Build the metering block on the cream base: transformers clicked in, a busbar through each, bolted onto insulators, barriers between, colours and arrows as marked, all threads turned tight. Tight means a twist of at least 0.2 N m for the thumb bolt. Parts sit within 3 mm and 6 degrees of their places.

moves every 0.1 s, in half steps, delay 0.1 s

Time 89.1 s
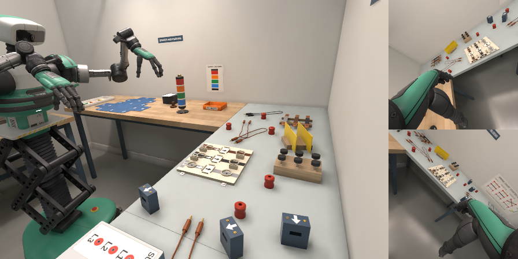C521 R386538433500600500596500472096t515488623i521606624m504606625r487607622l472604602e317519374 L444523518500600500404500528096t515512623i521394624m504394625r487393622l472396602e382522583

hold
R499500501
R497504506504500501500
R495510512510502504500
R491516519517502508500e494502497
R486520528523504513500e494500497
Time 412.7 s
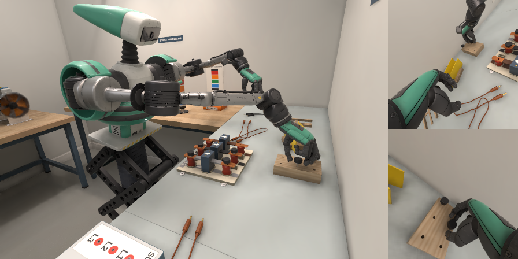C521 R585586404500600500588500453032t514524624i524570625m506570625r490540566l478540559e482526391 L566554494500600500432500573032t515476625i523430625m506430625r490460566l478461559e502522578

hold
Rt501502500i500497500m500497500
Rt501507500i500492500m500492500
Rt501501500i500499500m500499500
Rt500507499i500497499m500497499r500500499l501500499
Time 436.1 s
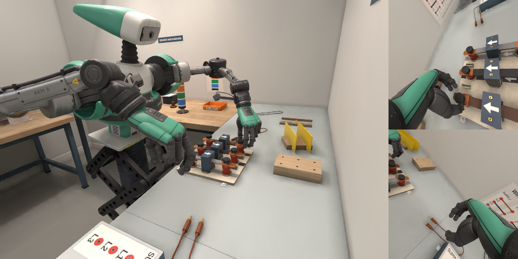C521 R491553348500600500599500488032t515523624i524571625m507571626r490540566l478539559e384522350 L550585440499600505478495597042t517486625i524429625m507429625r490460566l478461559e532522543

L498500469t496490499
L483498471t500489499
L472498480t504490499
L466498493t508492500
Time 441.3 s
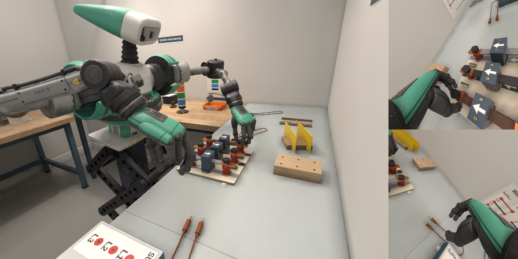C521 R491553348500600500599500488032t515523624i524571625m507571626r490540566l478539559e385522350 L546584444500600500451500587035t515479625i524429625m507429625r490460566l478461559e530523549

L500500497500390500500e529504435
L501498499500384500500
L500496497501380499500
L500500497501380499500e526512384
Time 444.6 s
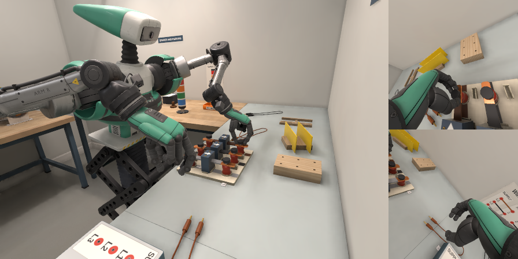C521 R491553348500600500599500488032t515523624i524571625m507571626r490540566l478539559e385522350 L546585444499600500401499512017t516470624i525437625m507438625r491459557l479460552e535503524

L499498501500610500500t500476491i497513495m499510495r499499499
L499498501500598500500t500477492i497513496m499510496r500499499
L499500501499586501500t499475490i497515495m499511495r500498499l500499500e484498536
L497500500499578501500t499470487i497519493m500514494
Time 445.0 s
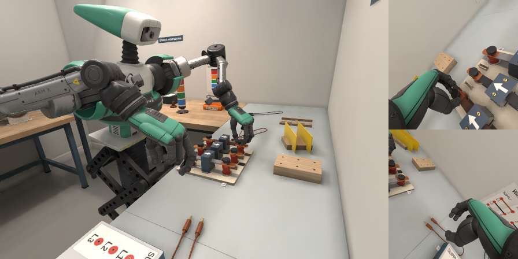C521 R491553348500600500599500488032t515523624i524571625m507571626r490540566l478539559e385522350 L546585444500600501436499577017t518469624i524436626m506438625r490458556l478459551e531505542

L499498499499574501500t498468485i497520492m500514493l500499500e496508513
Re499502501 L499498499500570500500t498466484i497522491m500515492e505542512
L499498499499566501500t497466484m500515493e508562512
L497496500499546501500t496465483
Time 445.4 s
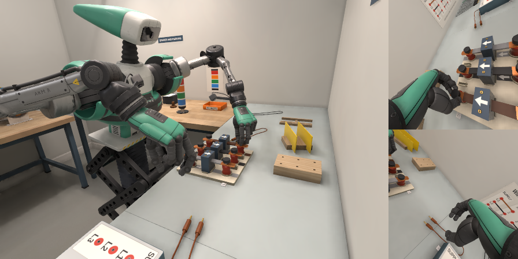C521 R491553348500600500599500488032t515523624i524571625m507571626r490540566l478539559e385522350 L546585443500600500482500598015t520468624i523436625m505440624r490457556l478458551e530508545

Lt494466484m501513494
Lt493467484i498521492
Lt492468485m500512494
L494498500500506500500t491470487i498519493m500510495
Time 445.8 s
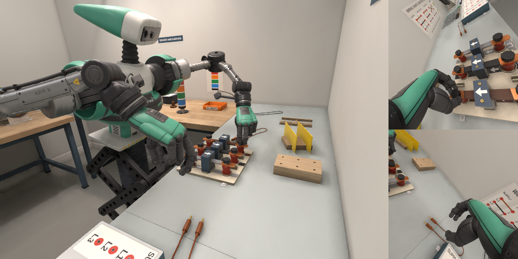C521 R491553348500600500599500488032t515523624i524571625m507571626r490540566l478539559e385522350 L547585443499600500501500600015t521468624i523436625m506440624r490457556l478458551e531513546

L494498500501534499500t490472488i498518494e505532497
L496498499501566499500t489473488i498517494m501509496e513562482
L496498499500578500500t489474489e517564469
L496496499499554501500t488475489i497516494
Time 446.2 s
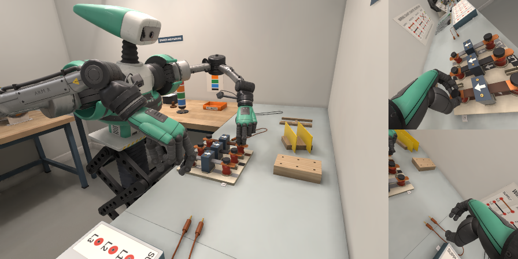C521 R491553348500600500599500488032t515523624i524571625m507571626r490540566l478539559e384522350 L547585443500600500522500598015t520468624i525436626m505440624r490457556l478458551e532519544

Lt487476490i496515495m500509496
Li496514495
hold
L497498500501514499500t487475489m501509496
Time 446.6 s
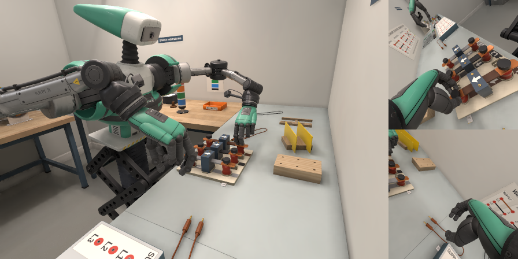C521 R491553348500600500599500488032t515523624i524571625m507571626r490540566l478539559e385522350 L547585443499600499543501590016t520469624i525437625m505439625r490457556l478458551e533524542

L497498500501556499500t487473488i497516494m501510495
L497498500501588499500t487472487i497517494m501511495
L497498500501568501500t487470486i497518493m501512494
L493498502501530501500t501473489i496522492m501511495
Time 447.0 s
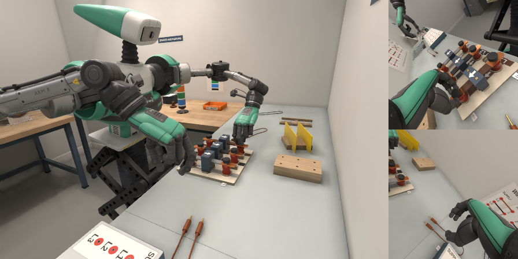C521 R491553348500600500599500488032t515523624i524571625m507571626r490540566l478539559e384522350 L547585443500600499569500572012t508466622i524436626m505441624r490457556l478458551e535526534

L496496510t516486495i497517494m500509496
Lt515494500i498512496m500508497
Lt513497501i499509497m499507497
L509502505503500500500t511505504i499503499m500502499r500501502l500501501
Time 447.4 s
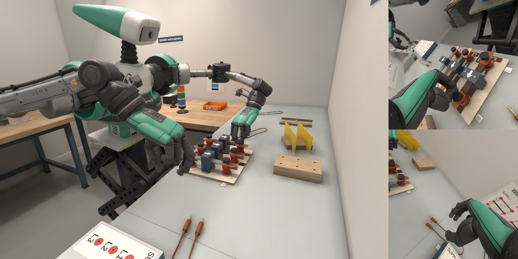C521 R490553347500600500599500488032t515523624i524571625m507571626r490540566l478539559e384522350 L545584442500600499578501562000t503449616i523443624m506442624r490457556l478458551e536526531

L509502502t508519506i500493500m500493500r500503504l501502505
L509502502t507527507i501488501m500488501r500503510l501503506
Lt508530508i500487501l501502507
L503506508t511530507i500492501
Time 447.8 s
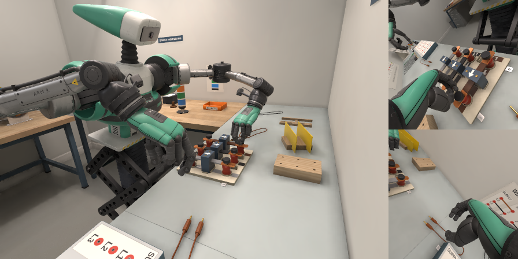C521 R491553348500600500599500488032t515523624i524571625m507571626r490540566l478539559e385522350 L546583441499600499578501562004t507455618i524437625m506436624r490460561l479460555e536526530

Lt512526504l500500502
Lt507511501l500500501
Lt499497500
Lt496492500
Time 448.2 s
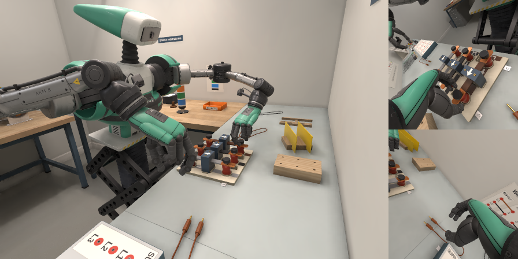C521 R491553348500600500599500488032t515523624i524571625m507571626r490540566l478539559e385522350 L547584442499600500578501562042t519486625i524429626m506429625r490460566l479461559e536526530

Lt497492499
R502500507t500499500i499501500 L501496501
R506504527500496500500 L500476503e500484503
R510508555500490500500 L502456507500494500500e498476511
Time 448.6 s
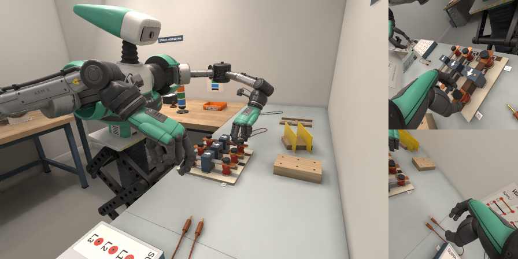C521 R491553348500600500599500488032t515523624i524571625m507571626r490540566l478539559e385522350 L547584442500600500578500562034t516478624i524429626m506429625r490460566l479461560e536526530

R517514585500484500500 L508452521500480500500t499500500
R521516608499482499500 L513458539500466500500
R524520621499480501500 L520464558500450500500
R525518625500478500500 L526466569500438500500
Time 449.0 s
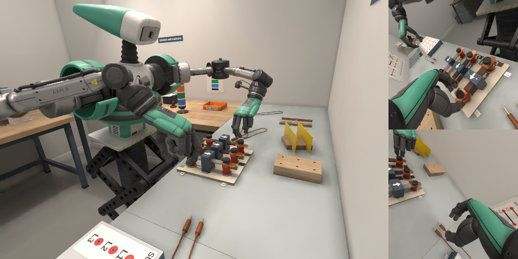C521 R494556363500600500600500497034t515523624i523571625m507571626r490540566l478539559e388521348 L548575446500600500570500572033t515477624i524429626m506429625r490460566l479461560e535522536

R525520625500476500500e564480482 L530466575500434500500
R525520625500478500500e576474485 L527466575500434500500
R525520622500478500500e589474488 L527466575500434500500
R524522623501478499500e596476495 L527470575501432501500
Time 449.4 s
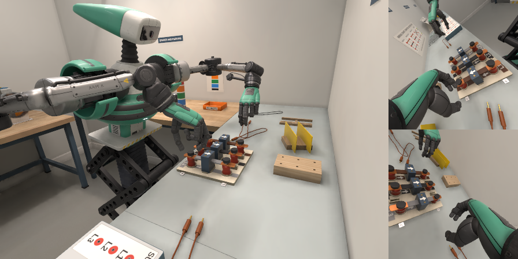C521 R500560389499600499599501513034t515523624i523571625m507571626r490540566l478539559e402517345 L554568460500600500531500595033t515477624i524429626m506429625r490460566l479461560e526519556

R527522623501478499500e609478504 L530468575501432501500
R528518625501478499500e620480513 L528464574500434500500
R525522625500478500500e624486523 L527468575500434500500e442508550
R524520623500478500500e624486536 L527468575500434500500
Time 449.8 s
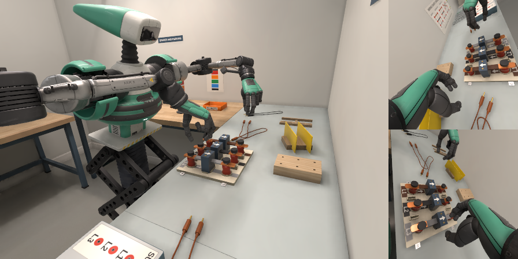C521 R505565414500600500596501528034t515523624i523571625m507571626r490540566l478539559e424512345 L559562476500600500484500599033t515477624i524429626m506429625r490460566l479461560e513520570

R527516623501478499500e620490546 L526464569500438500500
R524524623501478499500e618500557 L522476563501444501500
R527522623501478499500e613502569 L518478549501456499500
R525526613501480499500 L513484533500468500500
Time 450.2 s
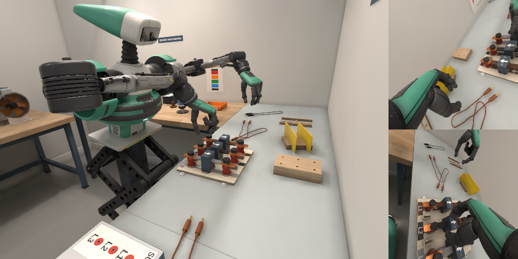C521 R510569440499600499590501543034t515523624i523572625m507571626r490540566l478539559e450510354 L564556490500600499444500583033t515477624i524429626m506429625r490460566l479461560e503522577

R517540585501484499500 L507492517501484501500
R511550553501490499500
R507554522
R502548504
